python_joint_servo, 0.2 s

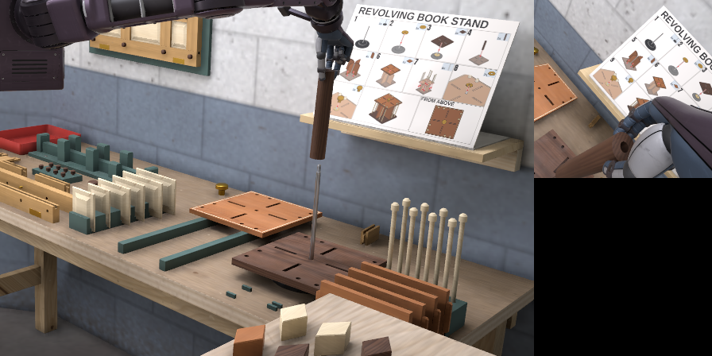R joints 110 47 -110 71 112 -54 -12, 620 -238 459, -1 1 -100, 85 52 0, 26, tips 13 19 104, 20 57 105, 5 57 105, -8 34 48, -18 34 43. Torso joints 790. Base. Camera -316 -1619 696, 49 83 -27, 87 -49 6
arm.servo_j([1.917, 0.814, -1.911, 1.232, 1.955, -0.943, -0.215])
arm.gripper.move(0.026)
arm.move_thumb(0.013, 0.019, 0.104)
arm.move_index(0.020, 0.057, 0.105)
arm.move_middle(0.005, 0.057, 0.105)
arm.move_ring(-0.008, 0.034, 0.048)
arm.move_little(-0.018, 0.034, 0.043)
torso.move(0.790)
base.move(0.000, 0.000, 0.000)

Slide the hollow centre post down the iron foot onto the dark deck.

arm.servo_j([1.917, 0.814, -1.911, 1.232, 1.954, -0.942, -0.215])
arm.gripper.move(0.011)
arm.move_thumb(0.015, 0.033, 0.101)
arm.move_index(0.019, 0.050, 0.104)
arm.move_middle(0.005, 0.050, 0.102)
arm.move_ring(-0.008, 0.035, 0.047)
arm.move_little(-0.018, 0.035, 0.043)
